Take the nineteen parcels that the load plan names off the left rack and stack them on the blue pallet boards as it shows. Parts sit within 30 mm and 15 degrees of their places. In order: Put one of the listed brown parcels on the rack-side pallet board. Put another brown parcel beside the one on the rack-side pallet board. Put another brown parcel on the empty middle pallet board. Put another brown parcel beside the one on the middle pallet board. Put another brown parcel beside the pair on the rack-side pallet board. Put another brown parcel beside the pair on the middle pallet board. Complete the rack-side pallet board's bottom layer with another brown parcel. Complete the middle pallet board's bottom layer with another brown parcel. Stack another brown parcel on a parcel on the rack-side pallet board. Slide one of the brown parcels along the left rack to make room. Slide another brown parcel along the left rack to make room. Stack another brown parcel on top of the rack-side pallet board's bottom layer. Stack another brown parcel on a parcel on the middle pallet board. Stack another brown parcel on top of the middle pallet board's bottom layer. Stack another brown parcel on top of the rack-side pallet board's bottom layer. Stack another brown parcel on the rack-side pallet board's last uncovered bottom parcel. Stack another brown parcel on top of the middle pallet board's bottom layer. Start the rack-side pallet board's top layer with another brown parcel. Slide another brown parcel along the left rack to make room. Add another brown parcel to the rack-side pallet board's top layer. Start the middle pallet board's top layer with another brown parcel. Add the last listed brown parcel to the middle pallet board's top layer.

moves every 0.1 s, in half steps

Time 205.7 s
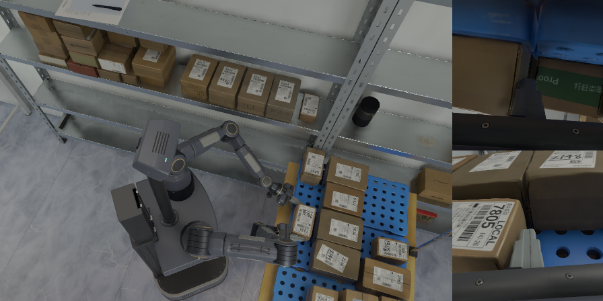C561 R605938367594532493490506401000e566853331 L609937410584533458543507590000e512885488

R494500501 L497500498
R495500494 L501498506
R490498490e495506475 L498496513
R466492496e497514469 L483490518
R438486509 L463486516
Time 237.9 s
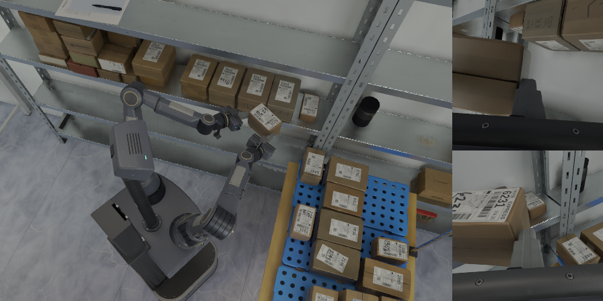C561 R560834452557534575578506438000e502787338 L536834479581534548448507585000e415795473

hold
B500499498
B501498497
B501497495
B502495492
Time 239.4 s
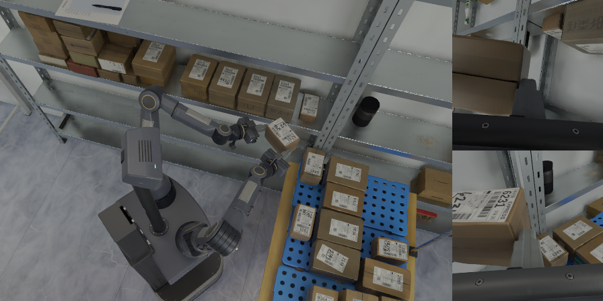C561 R577834431565534568570506429000e506787325 L555834462586534538457507590000e435795469

B502495492
B501497495
hold
hold
hold
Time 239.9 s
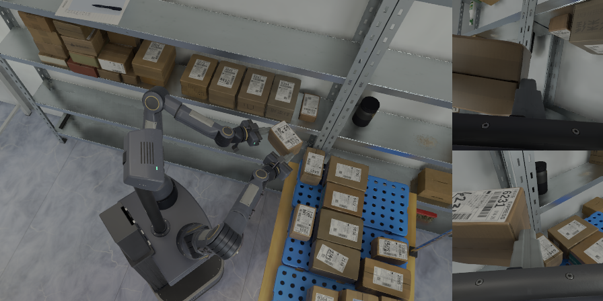C561 R578834428566534567569506428000e506787323 L558834459587534537459507591000e437795468

hold
hold
R491516506502500501500 L515516481498512499500
R497538501502508501500 L530536482499520497500
R507564497502518501500 L548564480499530497500
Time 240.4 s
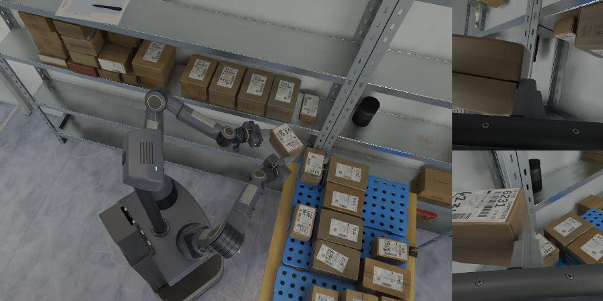C561 R580840427570534562564506424000e508787324 L561839459589534531465507593000e440797470

R510578492502524501500 L559580477498536499500
R511588491502526501500 L563590475498540499500e559570560
R512590489503528499500 L564590471498540499500e561584563
R511590491501528498500 L560588469498540499500e561592559
R511592491501530498500 L561592467498542499500
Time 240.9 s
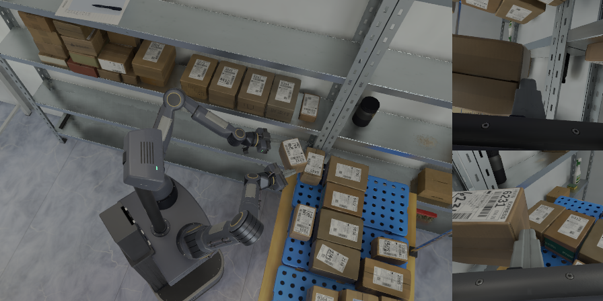C561 R586863421585534540540506409000e525793336 L577863457594534505492506599000e453814483

R512590493503528499500 L560590466498542499500
R513592495502528501500 L561592464498542499500
R516590494502528501500 L560592461498542499500
R515588496503530499500 L557590459498542499500
R514590497503530499500 L555592458498542499500
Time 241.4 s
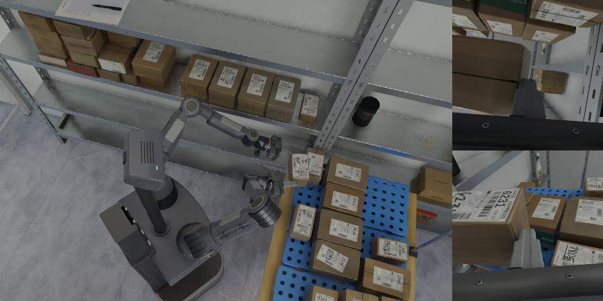C561 R591887416593534512511506401000e543807355 L593886453591534476523506597000e468837490

R513588499501528498500 L553588459498540499500
R512580501503524499500 L545582458498536499500
R511570502503520499500 L537574460498530499500
R508550506503510499500 L521554466497520501500
R503536509 L508538471
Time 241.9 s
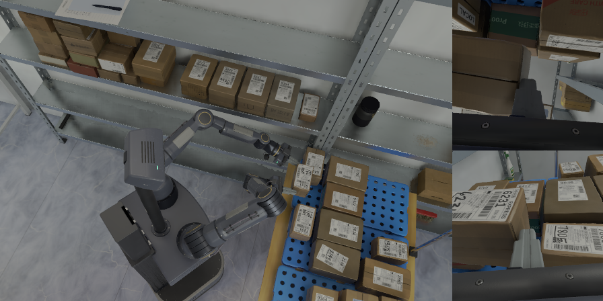C561 R594905414594534493491506401000e551823370 L604905450585534459542506591000e481856485

R502532511 L498534474
R502544511 L495546475498508499500
R502560511 L496564478
R501572513 L496576478
R501576513 L494580477e513566485
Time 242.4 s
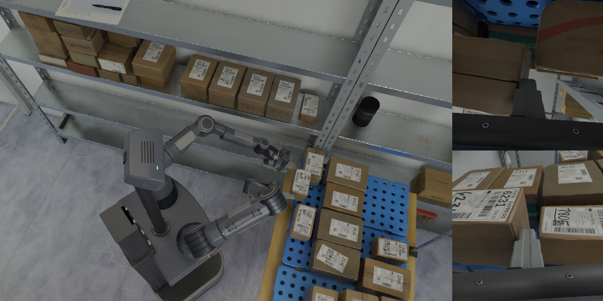C561 R595920414594534493491506401000e555834375 L604920449584534458542506590000e483868484

R499576512 L494580477
R502568511 L498570474
R508558510 L501562474
R508542510 L503544475
R504528512 L500532476
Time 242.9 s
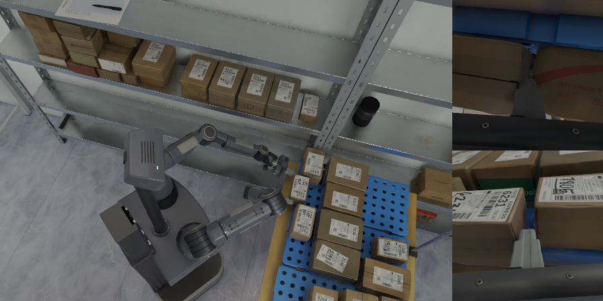C561 R596936413594534493491506401000e558848380 L606935449584534458542506590000e485881480

R501516513 L497518476
R499508512 L494512477
R499504512
hold
hold
R498502506 L496502485
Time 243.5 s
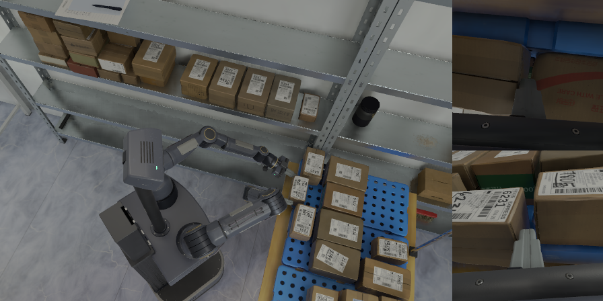C561 R596937414594533494491506401000e558851381 L606937449585533458542505590000e485884478

R497500501 L499502494
R496500495 L501500503
R491500492 L498500511
R479500495 L484498513
R466498503 L467496516
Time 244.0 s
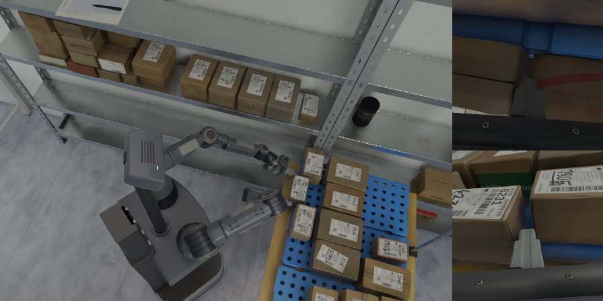C561 R595938412594534496493507400000e558850380 L606937451583534456545507589000e485884478

R457498509 L458496512
R460498512 L458496508
R481498528 L468498483
R503498541 L481498460
R527498528 L508498460
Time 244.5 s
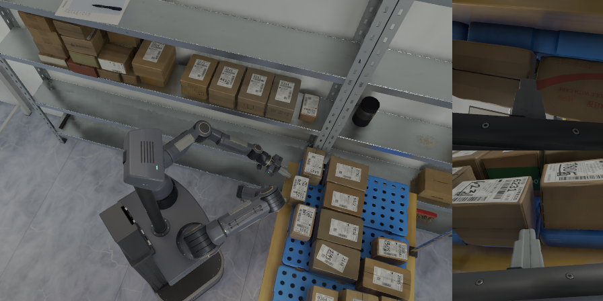C561 R588937418594534496493507400000e556852385 L597937449583534456545507589000e478884486

R541498504 L534498472
R548498487 L547498484
R549498485 L549500485
R549498485 L548498487
R545498487 L543498486
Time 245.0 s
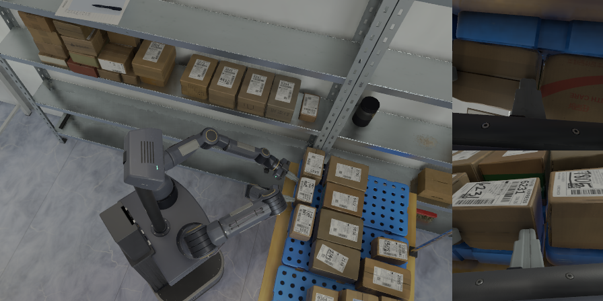C561 R600937417594534496493507400000e558851380 L608937444583534456545507589000e488884475

R520498492 L519496494
R490498500 L490498500
R453498512 L455498513
R430494517500498500500 L430494520
R428474516500488500500 L425472521
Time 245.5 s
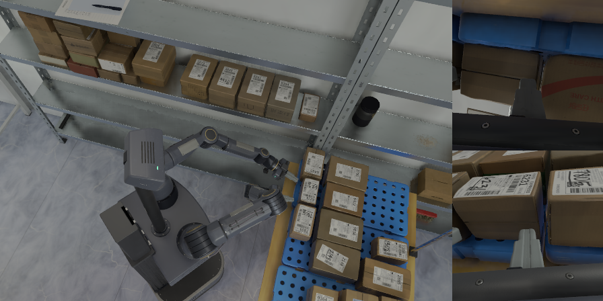C561 R596937418594534496494507400000e558851382 L604937446583534456545507589000e484884480

R440448513498476499500 L433448517500498500500
R448432508499468497500 L440432513
R448428508500466500500e485424480 L439430514501498498500
R451428508500466500500 L443430516
R454432507498468499500 L448434513501498498500
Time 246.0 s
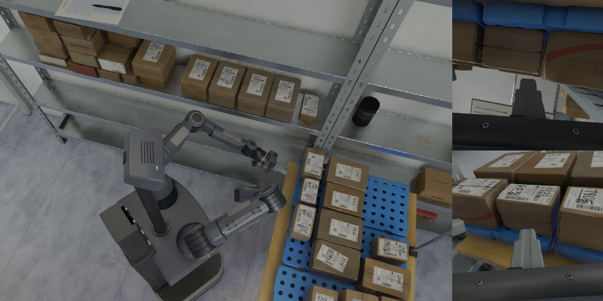C561 R583923421592534518517507402000e554835378 L589924450584533458543506590000e469872495

R469456503498478499500 L466454508
R487482501 L486482500
hold
R501500498501500498500
R498498499
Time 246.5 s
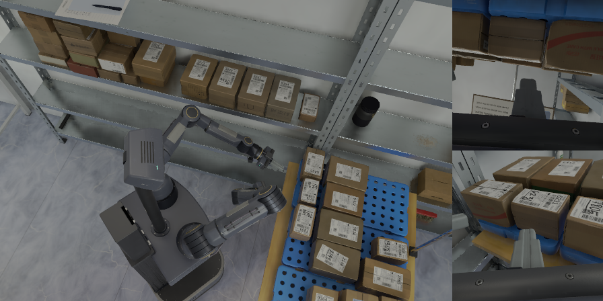C561 R578916422590533529529506405000e553829375 L584916451585533458542505590000e464868498

hold
hold
hold
R501500498
hold
hold
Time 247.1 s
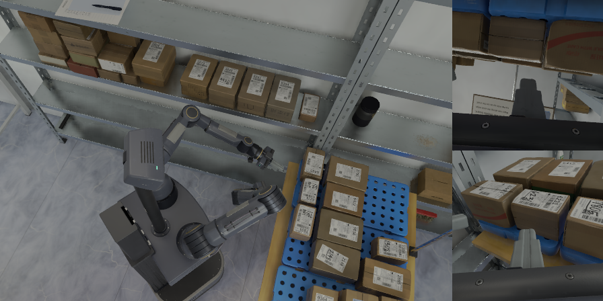C561 R578916422590533530529506405000e553829375 L584916451585533458542505590000e464868498

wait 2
L498496499
L498492499502500501500
L498488499504500501500
L497482498506500502500
L497478498506500502500
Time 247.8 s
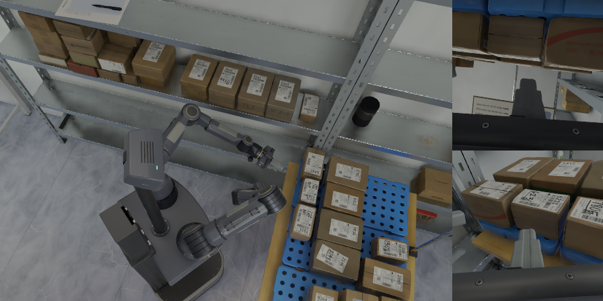C561 R578916422590533529529506405000e553829375 L584914451584535459542504591000e465864498

L497470498509500501500
L496466499513500502500e508436488
L496458499515498503500
L494454501515496503500
L491448503515496503500
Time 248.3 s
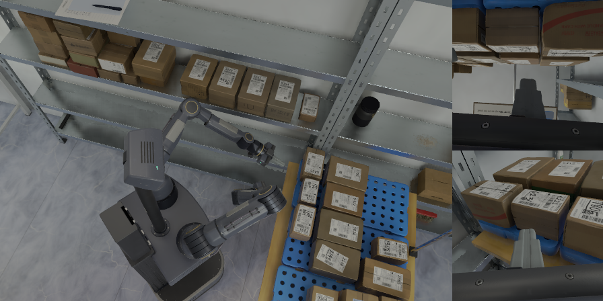C561 R579916422590533529529506405000e553830375 L583904452584541465541494591000e466849495

L487442508518494502500
L486438510519492504500
L483432515521490502500
R499498497 L478424519521488502500
L473420522521486502500e470398448
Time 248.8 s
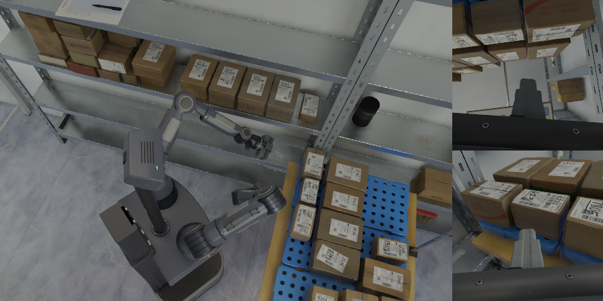C561 R579916422590533529529506405000e553829375 L578887456586548480533479592000e462825486

L469412525522482500500e461400444
L461410529520480499500e453408441
L453400533518478498500e442408436
L445398535515476496500e434416433
L436394536513472495500e424424431
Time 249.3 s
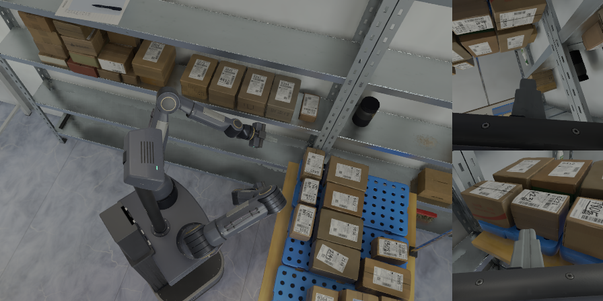C561 R579916421590533529529506405000e553829375 L567862464588547505515463592000e448800471

L429398536512470493500e420436433
L422398536508470491500e412446435
L415402536505470489500e405458440
L405408537501470488500e399470443
L400416533498470489500e397480449
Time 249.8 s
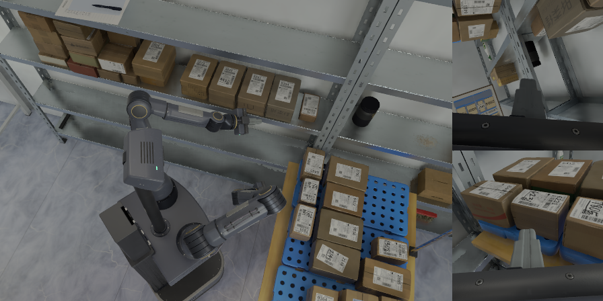C561 R579916421590533530529506405000e553829375 L545837474587539531486459590000e424787455

L398426529493470488500e398492454
L397436526490472486500
L397448524487474487500
L398460522485476487500e404518473
L401472517484478489500e410526479
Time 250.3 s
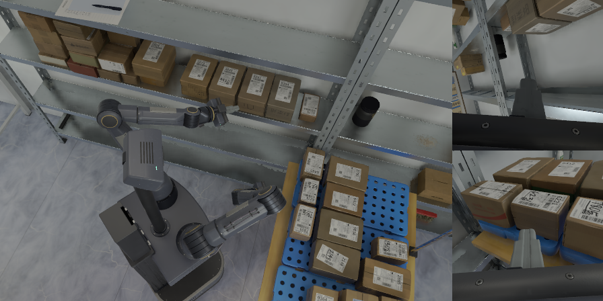C561 R579916421590533530529506405000e553829375 L519823480582533547461472588000e397788444

L406482513482482488500e412532483
L413492511479484488500e420536486
L423500506479486488500e430536493
L431506501480488491500e437538496
L440510500481490492500e443538498
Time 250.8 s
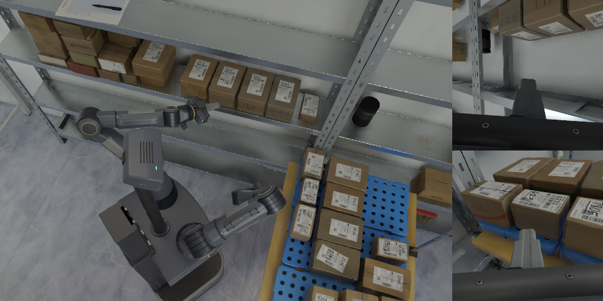C561 R579916422590533530529506405000e553829375 L499823482579534551448492585000e376798441

L451512498483494493500e454536500
L458512498483496493500e460532502
L466512496485496494500e467528502
L472510495488498497500
L479508495492498497500
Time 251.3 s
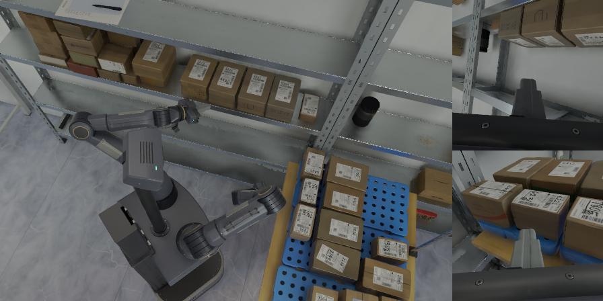C561 R579916422590533529529506405000e553830375 L490826482579537549446506584000e366806442

R498498499 L488504497
L495502497498500499500
hold
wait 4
L498498496
L499498494
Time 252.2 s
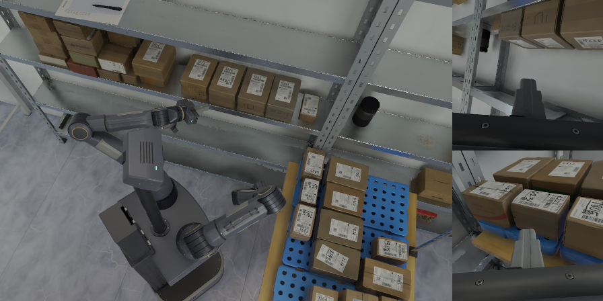C561 R578916422590533529529506405000e553830375 L489827482579536549445508583000e365808441

hold
L499498497
hold
R497494501
R487476505501496498500
R470452511502490497500
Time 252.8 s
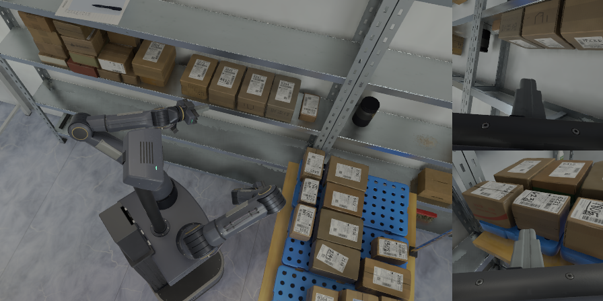C561 R578914422590533530530506405000e552828375 L489827482579536549445508583000e365808441

R454420522503484495500
R439396529505478493500
R434386532504476491500
R432384531504476491500e440416464
R431386533504478491500
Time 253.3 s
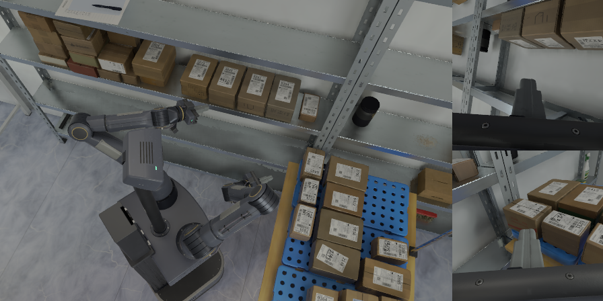C561 R563890429584526547547507412000e542810368 L489827482579536549445508583000e365807441

R430384532506476492500
R431384530506476492500
R434386530506478492500
R432386531504478491500
R430384532504476491500
